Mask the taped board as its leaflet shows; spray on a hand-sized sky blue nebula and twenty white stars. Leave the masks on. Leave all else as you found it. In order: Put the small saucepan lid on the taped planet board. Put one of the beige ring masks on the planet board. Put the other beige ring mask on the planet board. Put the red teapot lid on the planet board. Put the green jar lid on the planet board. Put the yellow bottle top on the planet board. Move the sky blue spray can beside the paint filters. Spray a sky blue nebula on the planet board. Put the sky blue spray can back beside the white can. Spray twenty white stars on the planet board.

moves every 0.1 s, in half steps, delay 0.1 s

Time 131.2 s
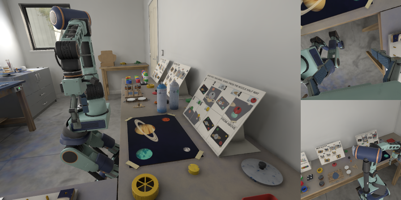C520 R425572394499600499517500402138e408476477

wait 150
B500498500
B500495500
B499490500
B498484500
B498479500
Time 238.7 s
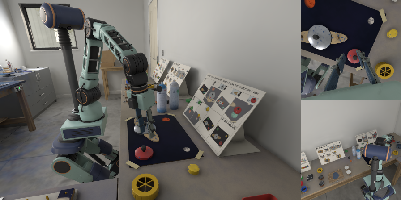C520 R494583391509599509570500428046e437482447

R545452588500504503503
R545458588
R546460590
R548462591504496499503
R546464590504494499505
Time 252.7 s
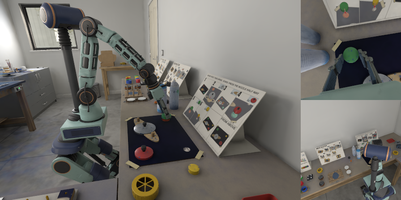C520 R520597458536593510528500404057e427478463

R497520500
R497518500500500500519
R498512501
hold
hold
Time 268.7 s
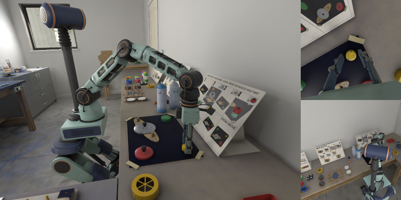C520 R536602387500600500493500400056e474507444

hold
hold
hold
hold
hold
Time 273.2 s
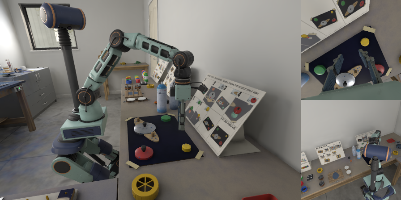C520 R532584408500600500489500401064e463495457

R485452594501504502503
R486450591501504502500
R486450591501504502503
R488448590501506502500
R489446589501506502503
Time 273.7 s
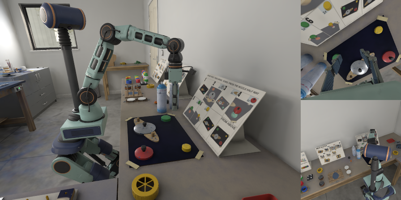C520 R528571433500600499485499401071e450486466

R491444587
R490442586501502502503
R489442584501504502500
R490444586501504502504
R488446590501504502500
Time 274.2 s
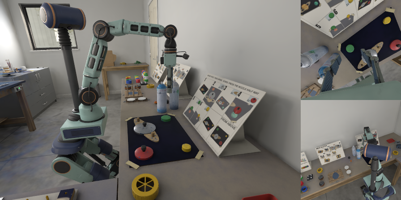C520 R526555457500600499481499402079e439482471

R483454590501504502504
R477468592
R472480596501500502503
R470492590
R471502577
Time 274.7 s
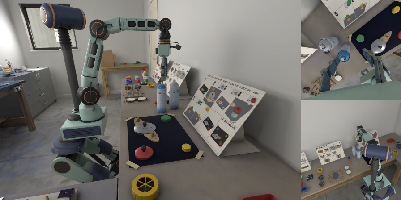C520 R520545482500600499479499402089e433480474

R480508551
R489510530
R496508512
R500504503
hold
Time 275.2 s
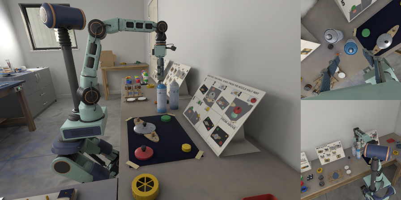C520 R516547492500600500479500402089e430479475

hold
hold
hold
hold
hold
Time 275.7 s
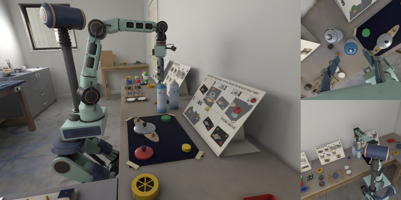C520 R516547492499600500479500402089e430479475

hold
hold
hold
hold
hold
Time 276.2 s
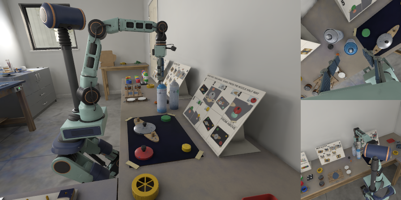C520 R516547492499600500479500402089e430479475

hold
hold
hold
hold
hold
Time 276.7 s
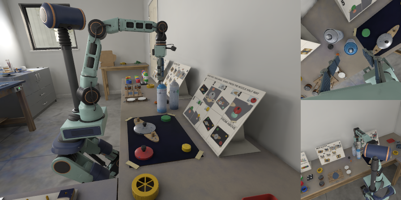C520 R516547492499600500479500402089e430479475

hold
hold
hold
hold
hold
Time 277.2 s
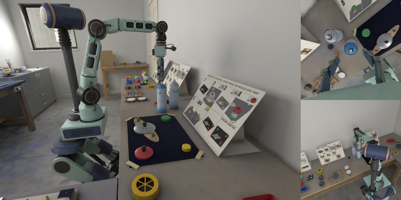C520 R516547492499600500479500402089e430479475

hold
hold
hold
hold
hold
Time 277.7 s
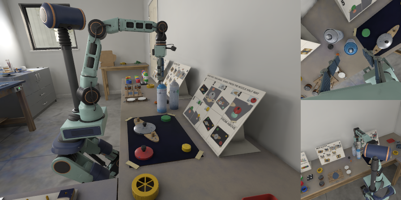C520 R516547492499600500479500402089e430479475

hold
hold
hold
hold
hold
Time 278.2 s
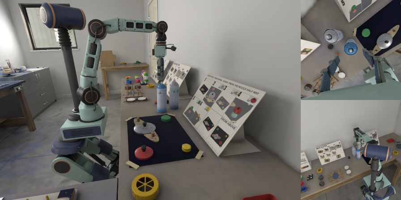C520 R516547492499600500479500402089e430479475

hold
hold
hold
hold
hold
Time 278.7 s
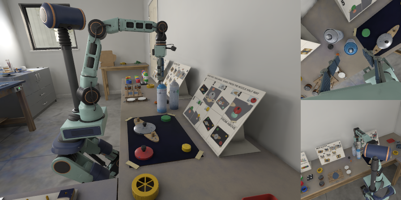C520 R516547492499600500479500402089e430479475

hold
hold
hold
hold
hold
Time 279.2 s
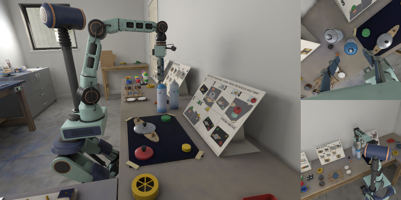C520 R516547492499600500479500402089e430479475

hold
hold
hold
hold
hold
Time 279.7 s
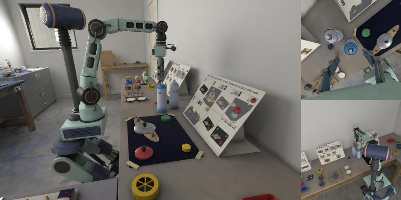C520 R516547492499600500479500402089e430479475

hold
R500510500
R500522500
R502540499
R503554498
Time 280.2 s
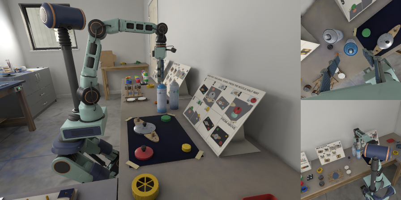C520 R516551492499600500479500402089e430479475

R503564498e503502510
R503568498e505502514
R504566499
R503560498
R502544499
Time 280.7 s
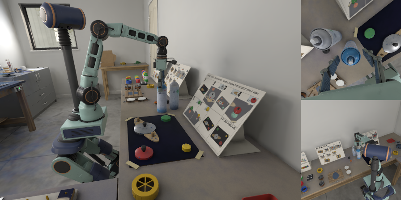C520 R517568491499600500479500402089e432480478

R502528499500500497500
R502512499
R500504500
hold
R500500500500500500465
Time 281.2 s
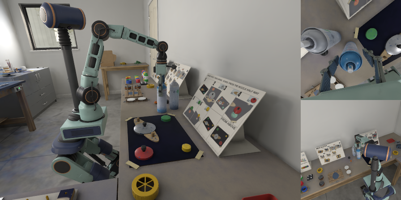C520 R517574491500600500479500402089e433481479

hold
hold
hold
hold
hold
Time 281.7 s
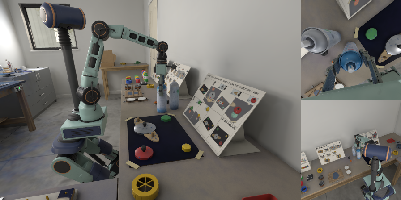C520 R517574491500600500479500402065e433481479

hold
hold
hold
hold
hold
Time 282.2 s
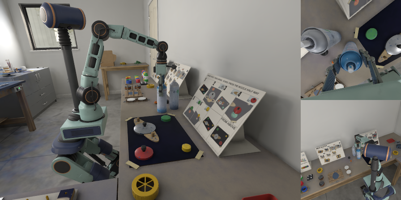C520 R517574491500600500479500402065e433481479

hold
hold
hold
hold
hold
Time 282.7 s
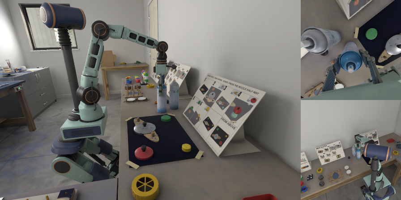C520 R517574491500600500479500402064e433481479

hold
hold
hold
hold
hold
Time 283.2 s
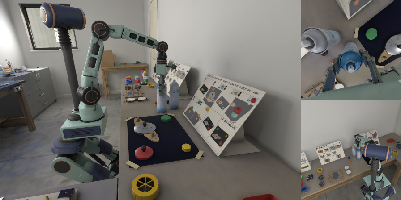C520 R517574491500600500479500402064e433481479

hold
hold
hold
hold
hold
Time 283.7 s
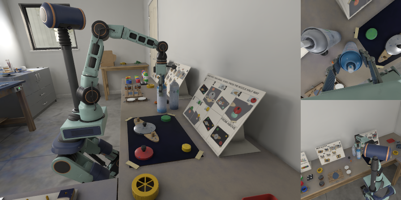C520 R517574491500600500479500402064e433481479

hold
hold
hold
hold
hold
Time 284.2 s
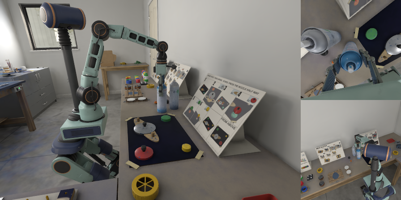C520 R517574491500600500479500402064e433481479

R498490501500502500500
R495478503500504500500
R486470512500512500500
R476468522500522500500
R468478530500530500500
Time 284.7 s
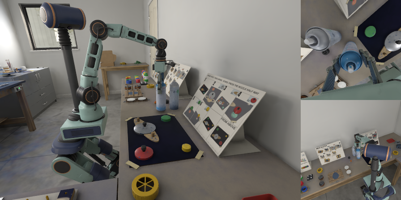C520 R515569493500600500472500404064e432480478

R458490534500534500500
R448498541500534503500
R438498551500534503500
R430498557500534500500
R425498560500534500500
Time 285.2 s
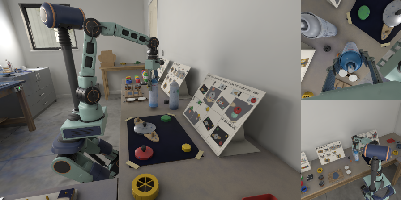C520 R502567504500600499444500417064e423478474

R424496562501534502500
R432498560501534502500
R443500558501536502500
R457504553501532502500
R473516538501524502500
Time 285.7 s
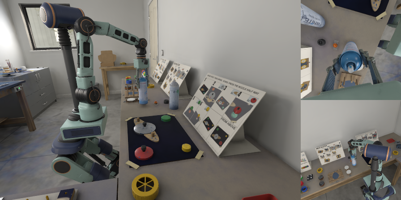C520 R484567521500600500420500440064e416476469

R485528523501516502500
R494526512
R500520503500502500517
R500512500
hold
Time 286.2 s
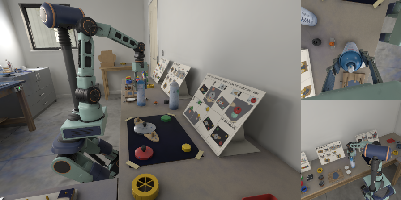C520 R481574525500600500414500448069e417476472

hold
hold
hold
hold
hold
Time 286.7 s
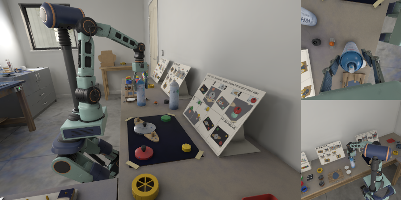C520 R481574526500600500414500448082e417476472

hold
hold
hold
hold
hold
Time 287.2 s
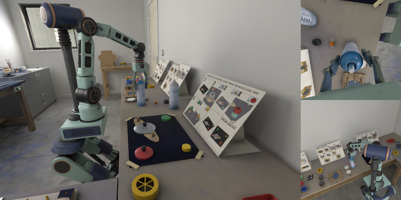C520 R481574526500600500414500448082e417476472

hold
hold
hold
hold
hold
